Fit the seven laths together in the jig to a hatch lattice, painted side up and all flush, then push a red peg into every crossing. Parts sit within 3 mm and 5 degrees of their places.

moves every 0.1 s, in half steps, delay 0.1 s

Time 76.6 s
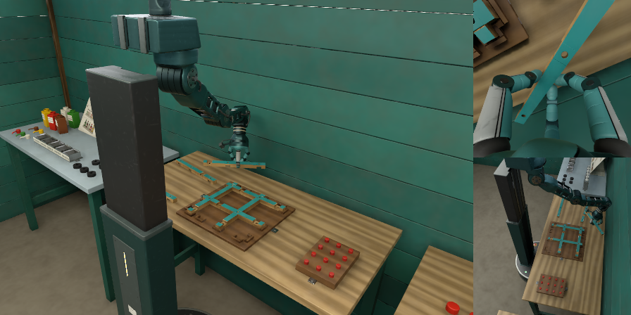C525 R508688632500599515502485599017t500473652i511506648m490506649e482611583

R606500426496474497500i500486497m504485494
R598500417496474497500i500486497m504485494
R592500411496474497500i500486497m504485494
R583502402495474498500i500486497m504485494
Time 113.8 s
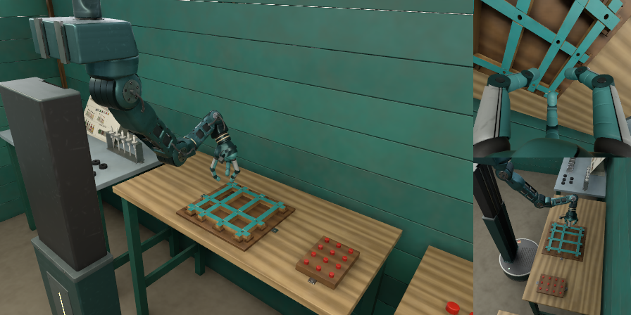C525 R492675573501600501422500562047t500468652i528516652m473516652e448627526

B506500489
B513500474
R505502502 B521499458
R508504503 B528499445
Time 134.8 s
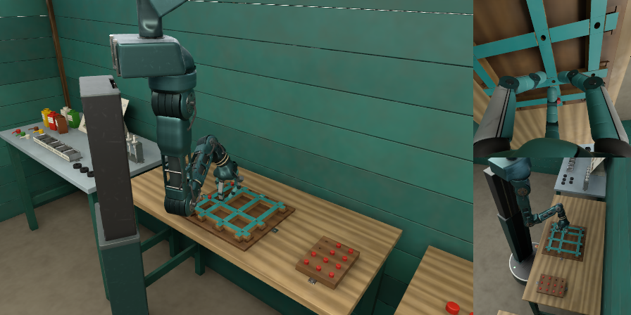C525 R495689554499600501401499484023t500480652i517510652m483510652e458657494

R600500413499518498500
R602500413499518498500
R601502411497520499500
R603500410496520497500
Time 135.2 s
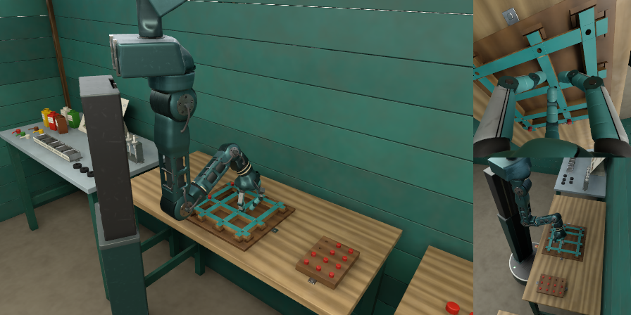C525 R516689536499600501400499498023t500480652i517510652m483510652e457657492

R604500412498520496500
R604500412499520498500
R602500413499520498500
R604500412499518498500
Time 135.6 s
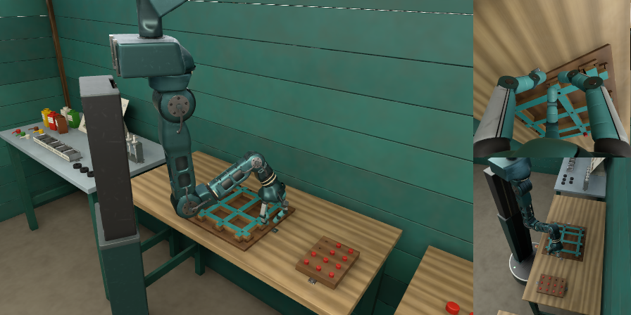C525 R540689514499600501401499515023t500480652i517510652m483510652e468657496

R604500412499518498500
R604500412497520499500
R599504416497520499500
R579522435499514498500
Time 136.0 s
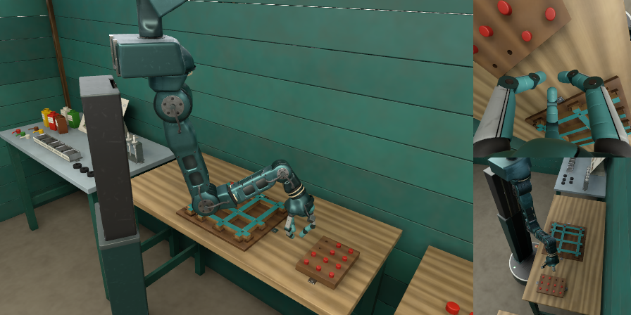C525 R559689498499600501404499526023t500480652i517510652m483510652e481654495

R552538457498510496500
R525530479
hold
hold
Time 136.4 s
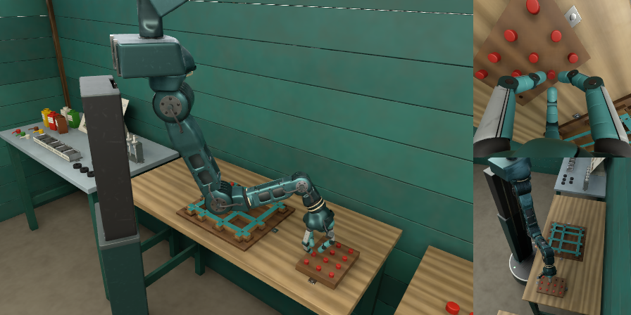C525 R571694487500600500406499534023t500480652i517510652m483510652e490651493

hold
R501500502500500500500
hold
R503508501t500504500i497498500m503498500
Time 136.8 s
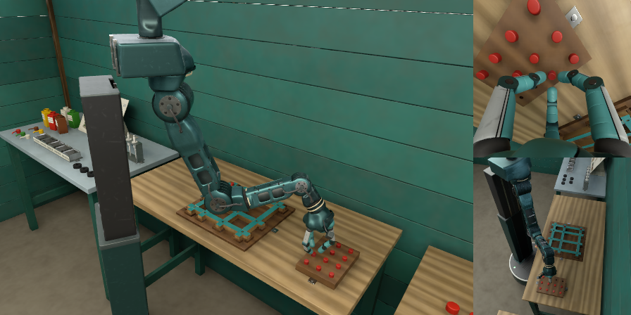C525 R571694487500600500406500534023t500480652i517510652m483510652e490651493

R502522499
R500526500t500504500i496498500m503498500
R498522501t500504500i496498500m504498500
R500512500t500504500i496498500
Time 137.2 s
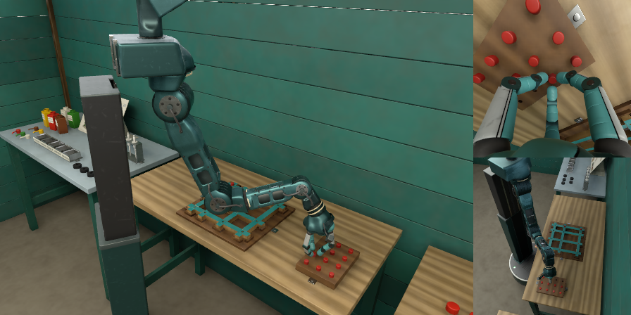C525 R571698487500600500406500534016t500484652i514508652m486508652e490651493

R500506500t500504500i496498500m504498500
R500502500t500501499i497499499m502499499
Rt500506497i491495495m509495495
Rt500511494i486492491m514492491
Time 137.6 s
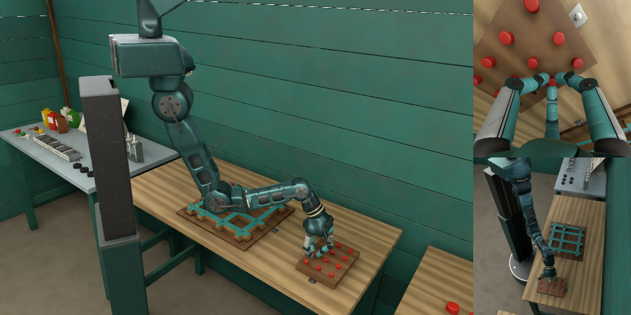C525 R571699487500600500406500534012t500486653i512507653m487508653e490651493

Rt500512493i485491490m516491490
Rt500511494
hold
hold
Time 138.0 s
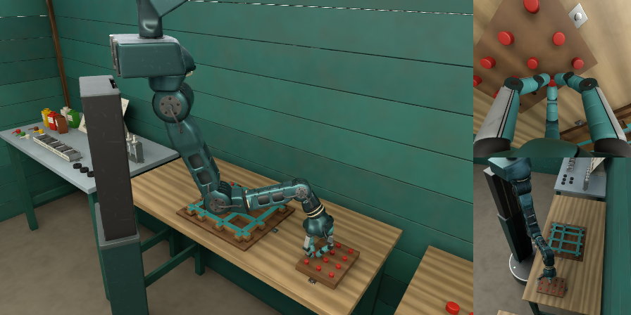C525 R571699487500600500406500534010t500487651i511506651m488507651e489651493

R500474500
R496446502
R483436511500496500500
R460446524500490500500
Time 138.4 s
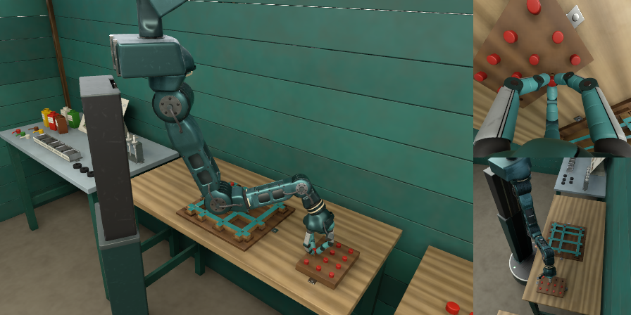C525 R571694488500600500406500534010t500487651i511506651m488507651e490651493

R428470544501484502500
R404488558501478502500
R392500566501476502500
R388502568500476500500
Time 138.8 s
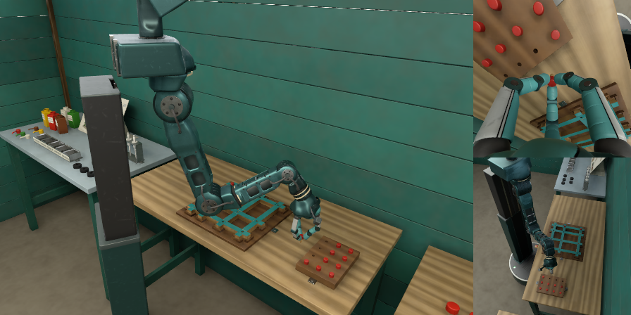C525 R558687496500600500403500524010t500487651i511506651m488507651e480655495

R389502565501476502500
R389502565501474502500
R390502567501474502500
R388502568501474502500
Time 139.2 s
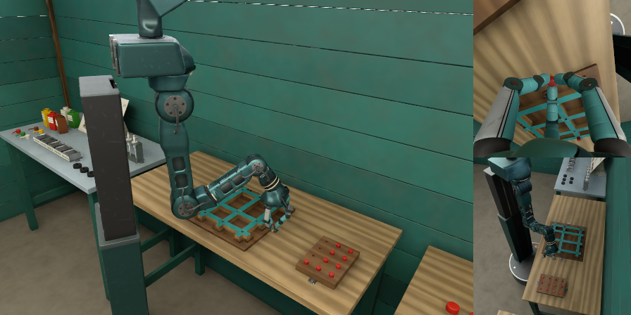C525 R534687510501600500400501506010t500487651i511506651m488507651e459657493

R390500567501476502500
R391502564501476502500
R395502562501476502500
R398502561501476502500
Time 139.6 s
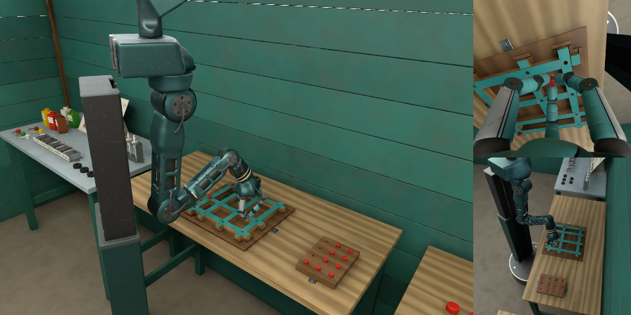C525 R511687524501600500401501488010t500487651i511506651m488507651e446656484

R405502560501478502500
R406502559502480504500
R405502560502480504500
R399502562501478502500
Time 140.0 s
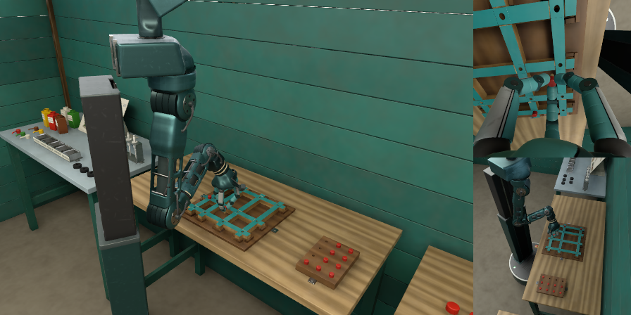C525 R490687536501600500404501472010t500487651i511506651m488507651e450655475

R396502564501476502500
R396504564501476502500
R416518552499482503500
R442530537499488503500
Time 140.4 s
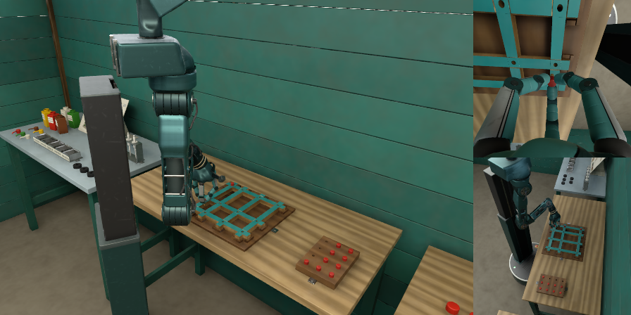C525 R469687549501600500410501456010t500487651i511506651m488507651e459657481

R471524518
hold
R498502501501498502500
hold
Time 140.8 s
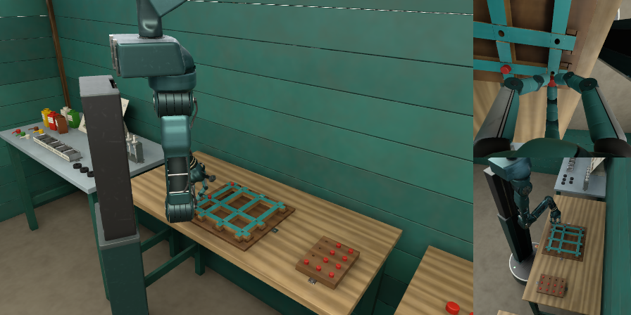C525 R461691554500600500413500451010t500487651i511506651m488507651e459657485

hold
hold
R500504500
R499510498
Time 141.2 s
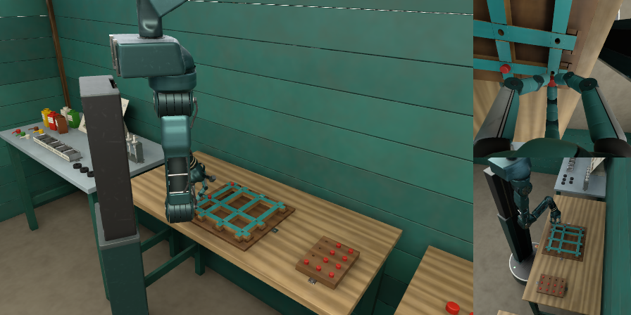C525 R461691554500600500413500451010t500487651i511506651m488507651e459657485

R499512498
R500512500502500499500
R500512500
R500512500
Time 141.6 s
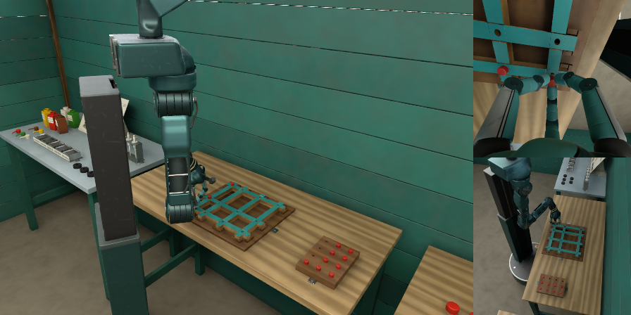C525 R461693553500600500413500451010t500487651i511506651m488507651e459657484

R500510500
R502510499
R502512499
R500512500
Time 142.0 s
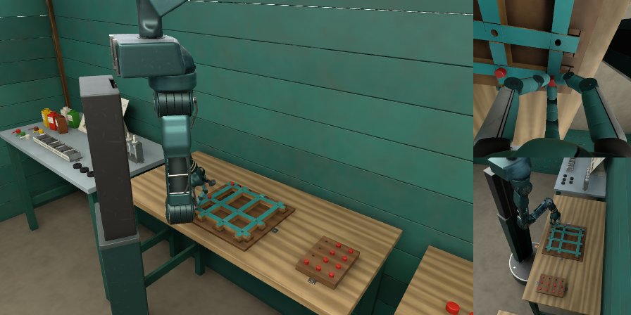C525 R461696554500600500413500451010t500487651i511506651m488507651e460657483

R500510500
R500506500
hold
hold
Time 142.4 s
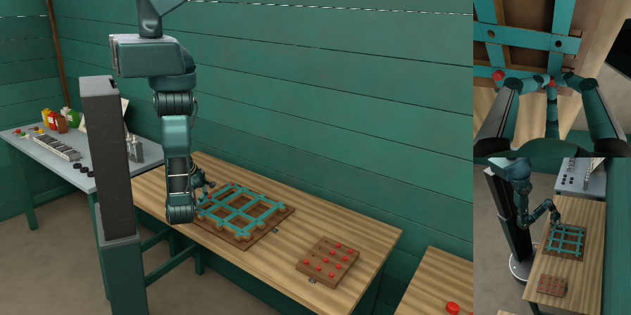C525 R461697554500600501413500451010t500487651i511506651m488507651e460657482

R500502500498498501500t500507497i491495495m510494495
R500500500498496501500t500502499i498499499m502498499
R500500500500496500500t500499500i501500500m499500500
Rt500498500i501500500m499501500
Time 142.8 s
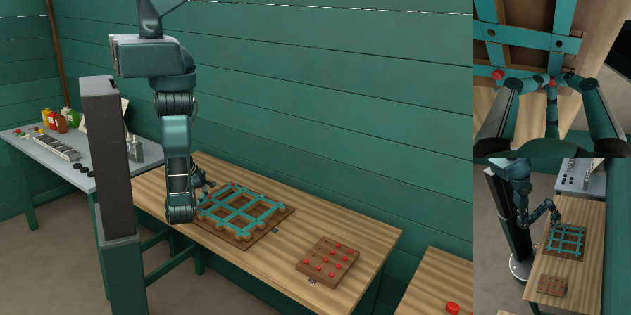C525 R461697554500600500414500449012t500486652i512507652m487507652e460657482

R500500500t500498500i501501500m498501500
R500494500500498500500t500498500i502501500m498501500
R500478500t500497500i503502500m497502500
R504460498500500500500t500498500m498501500
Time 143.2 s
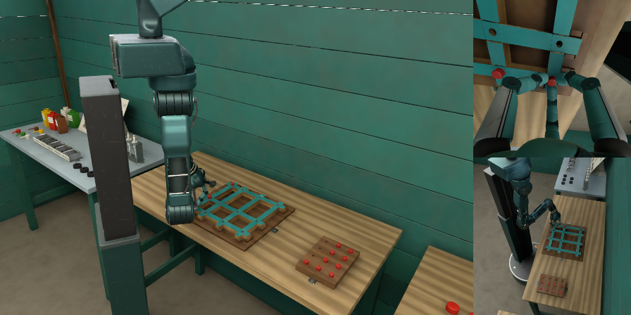C525 R461696553500600500415500448016t500484652i514508652m485508652e460657482

R522458485500508500500t500498500i503502500m498501500
R547468468498516501500t500498501
R575484448498522501500i502501501
R596494436497526499500m499501501
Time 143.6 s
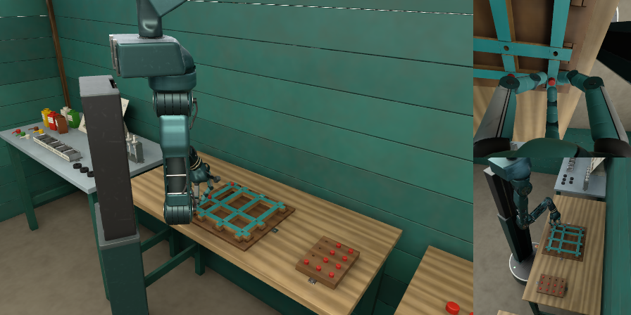C525 R468689549499600500411499455022t500481652i517510652m483510652e459657481

R600498431497528499500
R596500433499528498500
R591500436499526498500
R588500439499524498500
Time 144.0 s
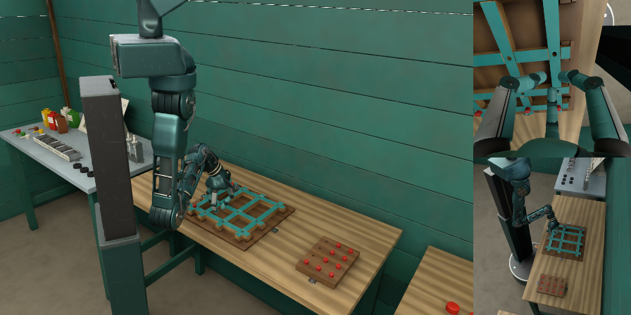C525 R488689535499600499404498474024t500480653i518510653m482510653e451655474

R588500439499524498500
R589502437499524498500
R594500432499524498500
R598500428499526498500
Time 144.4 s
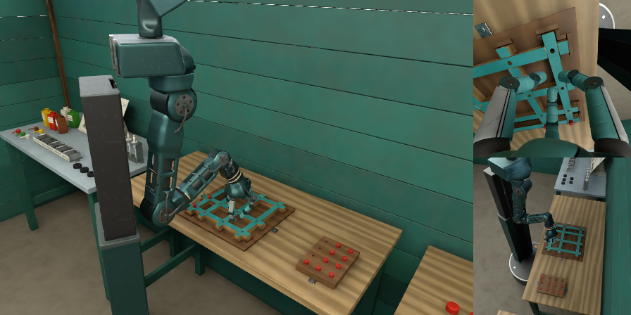C525 R507689521498600500400498491024t500480653i518510653m482510653e443655480

R601500424499528498500
R603500423498528496500
R604500421498528496500
R602500422499526498500
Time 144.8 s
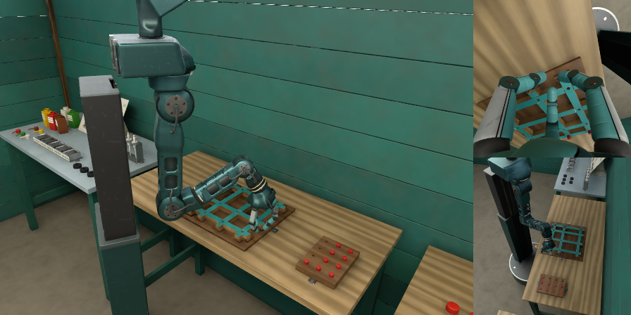C525 R528688506499600500401499511024t500480653i518510653m482510653e451657491

R602500422499526498500
R604500421498528496500
R602502422498528496500
R597506426499526498500
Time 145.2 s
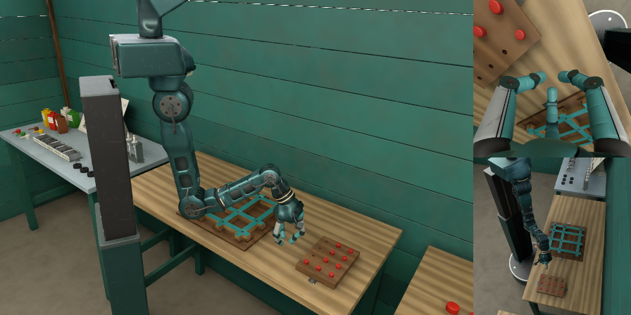C525 R549689489499600501405499530024t500480653i518510653m482510653e469657493

R577522443499520498500
R551536464497514499500
R525528483
R509510496499502498500
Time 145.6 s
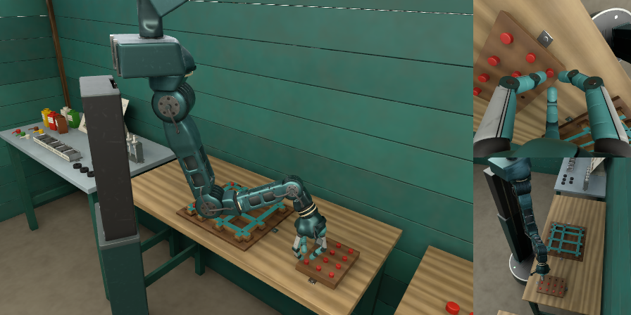C525 R563694478499600501410499543024t500480653i518510653m482510653e484653491

R501502502
hold
hold
hold
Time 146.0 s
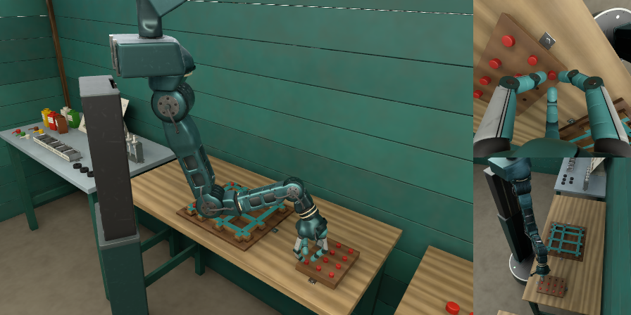C525 R563694478500600501410500543024t500480653i518510653m482510653e484653490

hold
R501500502
hold
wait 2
R499512498499500498500t500505500i495497500m505497500
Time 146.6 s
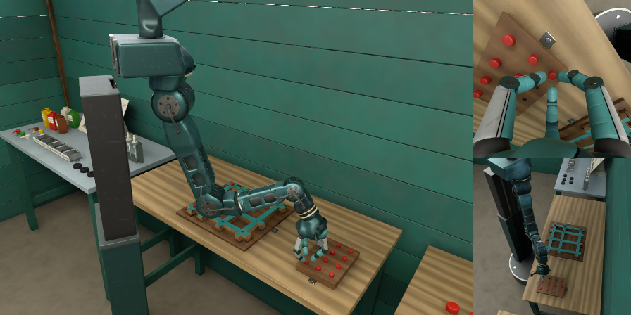C525 R564695478500600501410500543024t500480653i518510653m482510653e484653491

R499524498
R499524498t500506500i495497500m505497500
R500516500t500506500i495497500m505497500
R500508500t500505500i495497500m505497500
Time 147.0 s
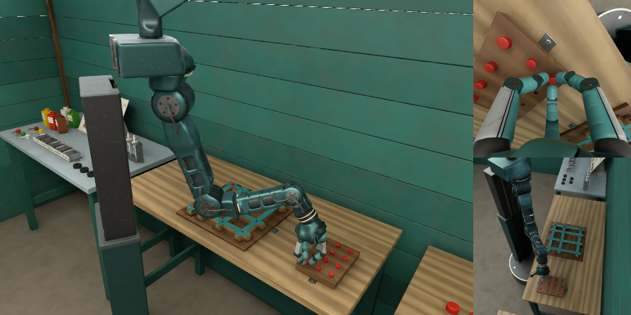C525 R564699477500600500410500543013t500486653i513508653m487508653e483654491

Rt500503498i495497497m505497497
R500504500t500508495i489494493m511494493
Rt500512493i484491489m517490489
Rt500513493i484491489m517490489
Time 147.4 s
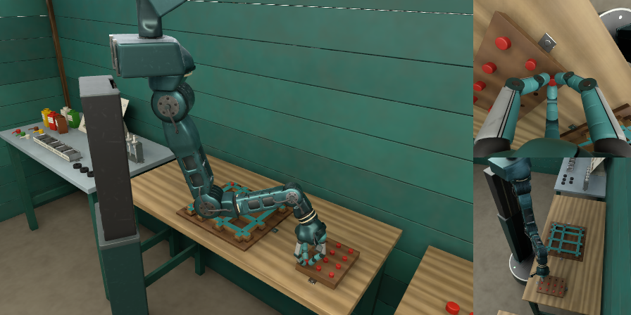C525 R564699478501600500410500543010t500487652i512507652m488507652e483654491

Ri484491490
hold
hold
R500474500
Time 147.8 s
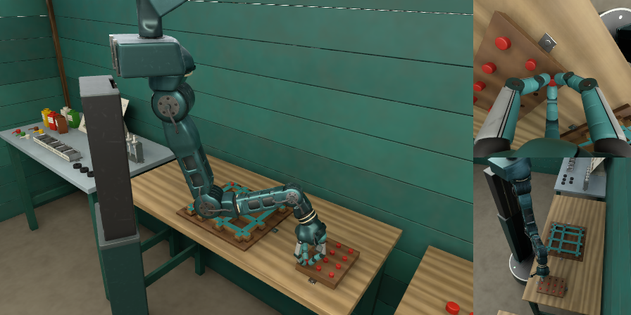C525 R564699478501600500410500543009t500487652i511506652m488507652e483654491

R497448504
R491436522
R478446546
R463468580498498501500
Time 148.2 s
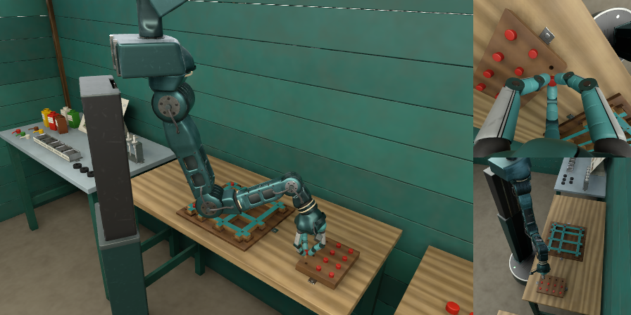C525 R561688482501600500410501543009t500487652i511506652m488507652e483654492

R450488609499496503500
R443500621501496502500
R443502621501496502500
R442502619501496502500
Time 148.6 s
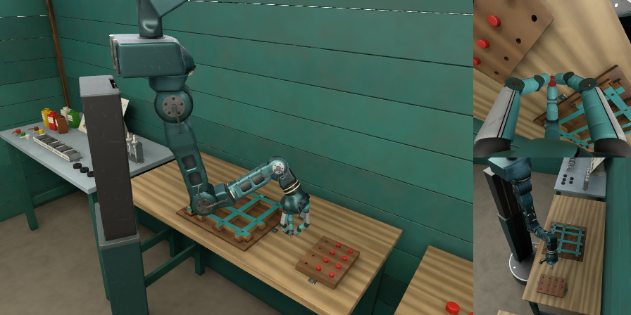C525 R550687506501600499408501540009t500487652i511506652m488507652e475655498

R443500621501496502500
R443500621503496501500
R443500621503496501500
R443500621501496502500
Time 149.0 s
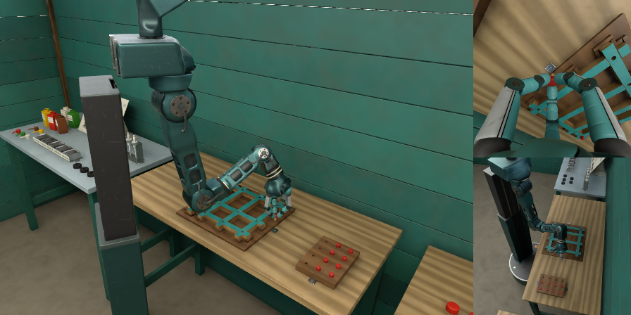C525 R539687528501600500407501538009t500487652i511506652m488507652e472656502

R444500623501496502500
R446502622501496502500
R445500620501496502500
R445500620503496501500
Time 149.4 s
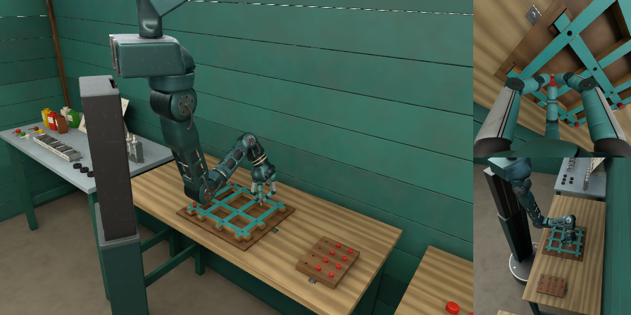C525 R528687554501600499406501535009t500487652i511506652m488507652e473654511

R443500621503496501500
R443500621500496500500
R446502617500496500500
R458516592501496502500
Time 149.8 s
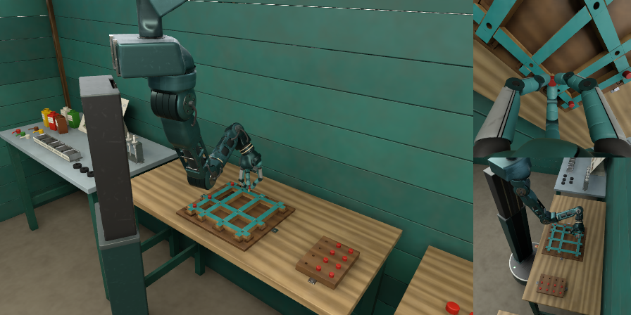C525 R515687580501600499405501533009t500487652i511506652m488507652e473649526

R472528561
R485522529
hold
hold
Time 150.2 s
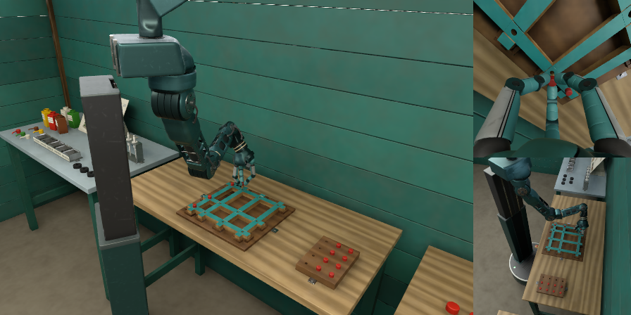C525 R510691591500600499405501531009t500487652i511506652m488507652e472645536

hold
hold
R501506502502500499500
R503510501
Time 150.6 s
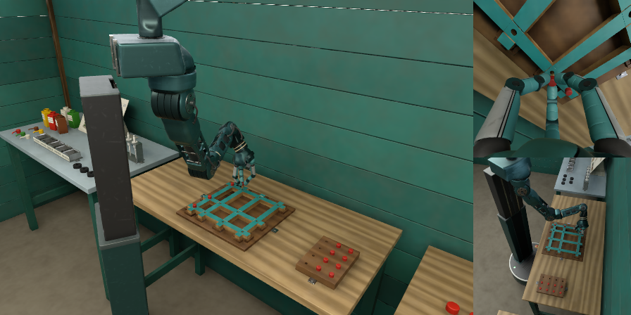C525 R510691591500600500405500531009t500487652i511506652m488507652e472645536

R502512499
R501510497
R499512498
R500512500
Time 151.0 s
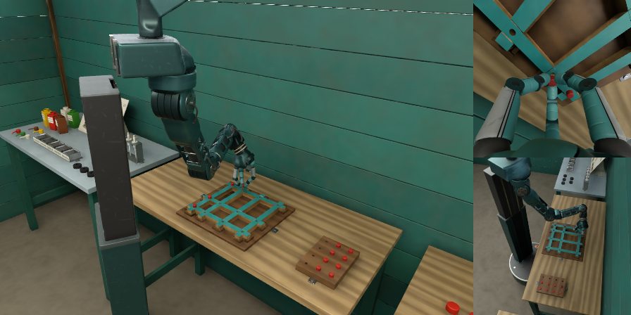C525 R510693591501600500405500531009t500487652i511506652m488507652e472645535

R500512500
R500512500i485492491
R500512500
R500512500
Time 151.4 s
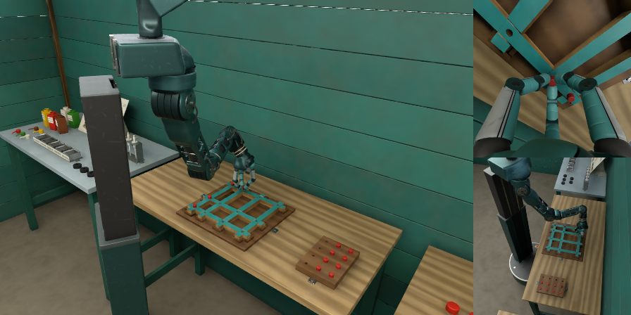C525 R510696591500600500405500531009t500487652i511507652m488507652e472645535

R500510500
R500506500
hold
hold
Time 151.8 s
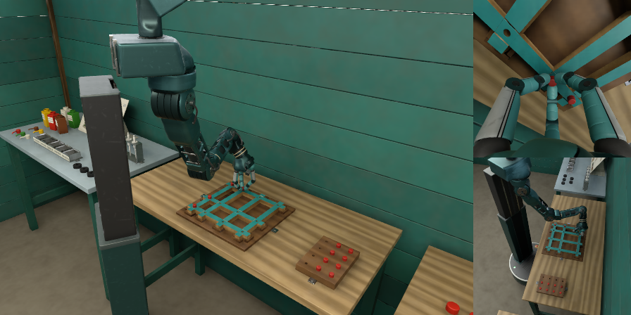C525 R510697591501600500405500531009t500487652i511507652m488507652e472645535

R500502500500498500500t500508496i489494494m512493493
R500500500500496500500t500502499i497498499m504498499
R500500500500496500500t500499500i501500500m499500500
Rt500499500i501501500m499501500
R500500500500498500500t500498500i501501500m498501500
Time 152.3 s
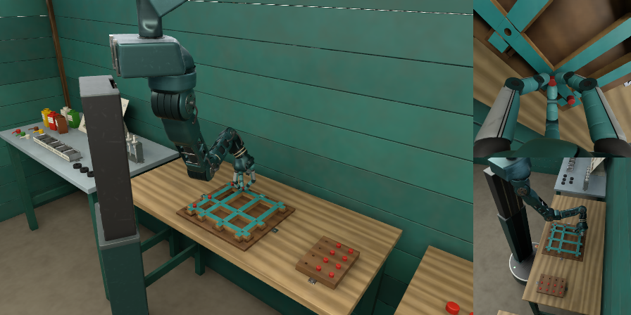C525 R510697591501600501404500529012t500486652i512507653m488507653e472646534

R500496500t500498500i502501500m498501500
R500478500t500495500i504502500m496502500
R505460496
R521458479
